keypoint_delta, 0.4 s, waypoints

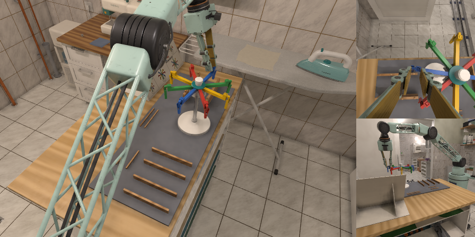R 166 609 940, 30 94 -18, -56 2 -83, 26. Base. Camera 1726, 2 72 70, 100 -3 0

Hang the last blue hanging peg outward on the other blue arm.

R501506500484500478514500522 B500500500
